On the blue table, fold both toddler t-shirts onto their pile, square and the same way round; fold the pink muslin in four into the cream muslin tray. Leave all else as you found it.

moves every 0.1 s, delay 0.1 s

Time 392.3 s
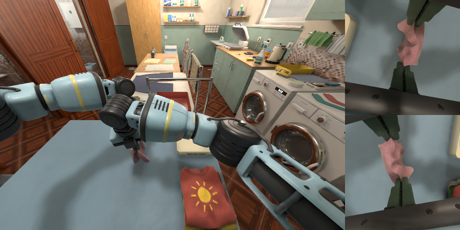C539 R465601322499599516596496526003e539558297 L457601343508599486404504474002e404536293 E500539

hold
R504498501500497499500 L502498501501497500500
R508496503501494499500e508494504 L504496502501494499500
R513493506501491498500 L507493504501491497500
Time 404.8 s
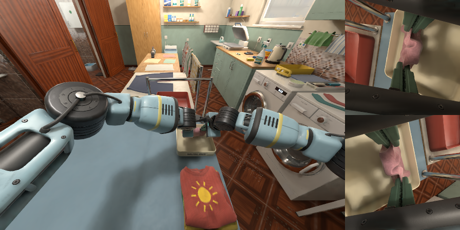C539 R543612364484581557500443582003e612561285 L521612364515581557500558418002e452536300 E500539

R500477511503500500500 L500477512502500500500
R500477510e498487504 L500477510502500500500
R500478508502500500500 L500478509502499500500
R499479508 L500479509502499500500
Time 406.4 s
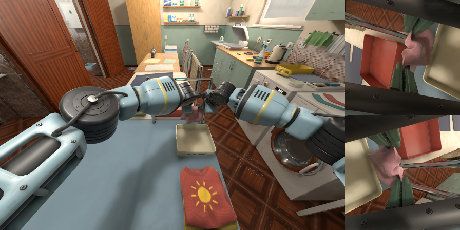C539 R543596388484575564500435576003e600555293 L520596388515575564500565424002e460541298 E500539

R500503512501500500500 L500503513501500500500
R500502508 L500503509
R500502504
hold
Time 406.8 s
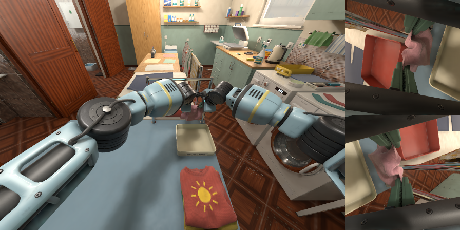C539 R543597392484575565500435576003e597556294 L520597392516575564500565424002e465545297 E500539

hold
hold
L500500501
hold
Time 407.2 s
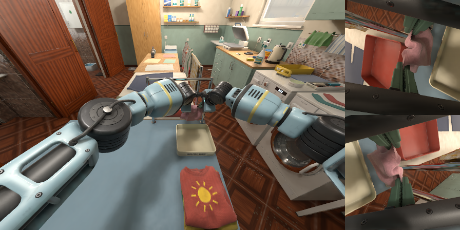C539 R543597392484575565500435576003e597556294 L520597392516575565500565424002e465545297 E500539

hold
hold
hold
hold
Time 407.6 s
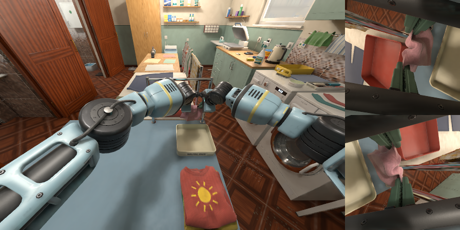C539 R543597392484575565500435576003e597556294 L520597392516575565500565424002e465545297 E500539

R500504500 L500504499
R500509499 L500509499
R500512498 L500512499
R500512497 L500512498
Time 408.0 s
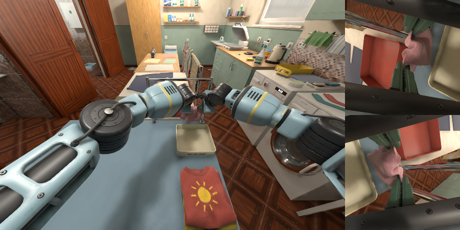C539 R543600391484575565500435576003e597557294 L520600392516575565500565424002e465546297 E500539

R500512495e504502498 L500512494
R500513491 L500513490
R500512488 L500512487
R501511486 L501511485e490490502
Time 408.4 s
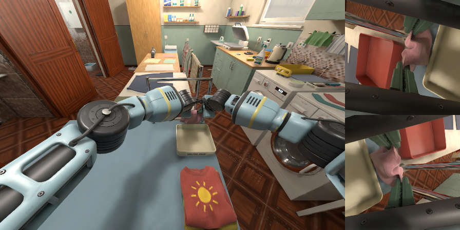C539 R543605388484575565500434576003e600559293 L520605388515575565500566425002e461547298 E500539

R501511485 L500510485
R501510485 L500510485
R501509485 L500509485
R500508485 L500508485
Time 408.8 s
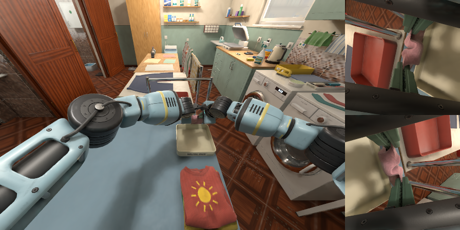C539 R543609382484575565500434576003e603561291 L521609383515574565500566425002e458544299 E500539

R501507485 L501507485
R501506486 L501506485e491502502
R501506486 L500505485
R500506485 L500506485499500500500
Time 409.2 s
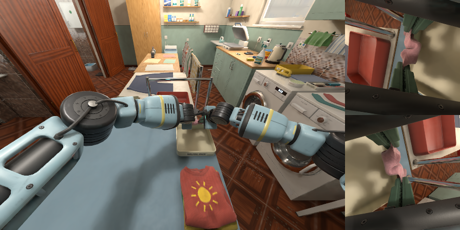C539 R543613375484575565500435576003e608563288 L521612376515574565500566425002e454543300 E500539

R500505484 L501505485499500500500
R501504485499500500500 L501504485
R500504486 L500504486499500500500
R500504486499500500500 L499505486
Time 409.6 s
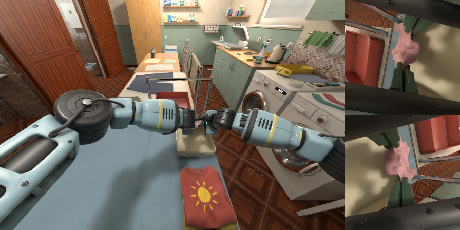C539 R543615369484575564500435576003e611564285 L521614369515575564500565424002e452542300 E500539

R500505487 L500505487499500500500
R501505487498500500500 L500505487498500500500
R501505488 L500505488
R500505489498500500500 L500505488498500500500
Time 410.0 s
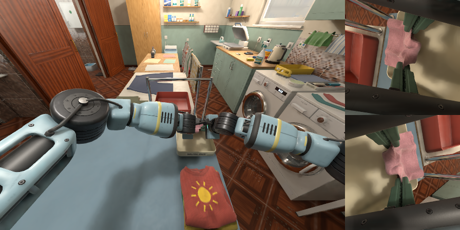C539 R544617363484576562500437577003e613565283 L521617364515577563500563423002e450541300 E500539

R499506489 L500506489
R500506489498500499500 L500506489498500500500
R500507490 L500507490498500500500e500499500
R500508491498500500500e503499498 L500507491498500500500e501499500
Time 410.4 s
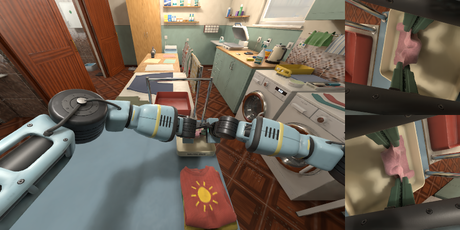C539 R543619358485578560500439579003e614566282 L521619359515578560500561421002e450541300 E500539

R500509491498499500500 L500508492498500500500
R500508492498499500500 L500509492497500500500
R500510493497500500500 L500510492
R501509494497500500500 L500509493498500500500
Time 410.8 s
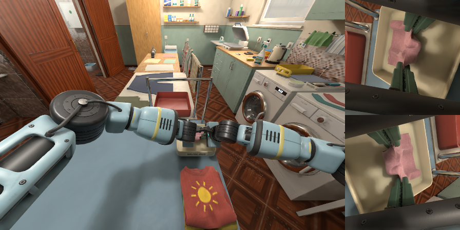C539 R543623355484580558499442581003e615566281 L521623356515580558500559419002e450543300 E500539

R500509494497500500500 L500509494497500500500
R500509494497500500500 L500509494497500500500
R500509495497500500500 L500509495497500499500
R500509495497500500500 L500509495497500500500
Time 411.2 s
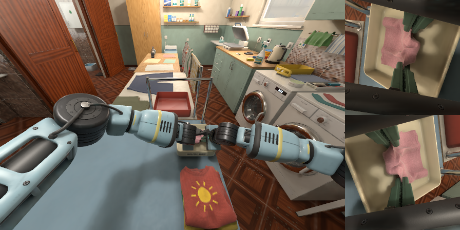C539 R544626353484582554499445583003e615567281 L521626353515582555500556417002e450544300 E500539

R500509496497500500500 L500509496497500500500
R500509496497500500500 L501508496497500500500
L500505498
hold
